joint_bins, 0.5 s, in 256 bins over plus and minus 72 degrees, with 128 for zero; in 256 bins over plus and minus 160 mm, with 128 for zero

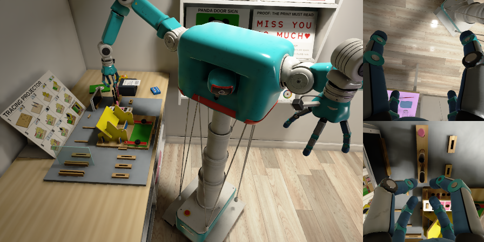R joints -1 121 -62 105 126 -30 -106, 165 -656 181, -1 -1 -100, 16 99 -1, 30, tips 0 -22 123, 21 0 123, 0 22 123, -21 0 123. L joints 10 110 19 127 -56 99 -45, 265 390 464, 0 0 -100, 0 -100 0, 126, tips 0 73 123, 73 0 123, 0 -73 123, -73 0 123. Torso joints 599. Base. Camera 829 377 862, -61 -47 -63, -62 78 2

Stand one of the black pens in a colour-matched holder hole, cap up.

126 118 129 123 120 131 133 29 128 135 128 121 128 128 128 121 128 135 128 128 128 128 128 128 128 128 128 255 128 128 128 128 128 128 128 128 128 128 128 128 128 128 128 128
